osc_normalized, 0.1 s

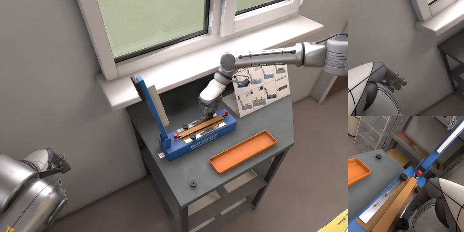R 651 -198 803, 0 0 -100, -7 100 0, 10, tips 15 31 134, 17 66 135, 7 48 69, -11 45 61. L 562 366 971, -1 -9 -100, -100 6 0, 104, tips 9 10 133, 25 -112 135, 6 -113 135, -11 -113 131. Base. Camera 152 238 1506, 60 -32 -73, -52 -85 -5

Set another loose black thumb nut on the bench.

[-0.001, 0.002, 0.023, 0.000, 0.000, 0.000, 1.00, 0.000, -0.014, 0.000, -0.001, 0.012, 0.001, 0.000, 0.000, 0.000, 0.000, 0.000, 0.000, 0.000, 0.000, 0.000, 0.000, 0.000, 0.000, -1.00, 0.000, 0.000, 0.000, 0.000, 0.000, 0.000, 0.000, 0.000, 0.000, 0.000, 0.000, 0.000, 0.000, 0.000, 0.000]
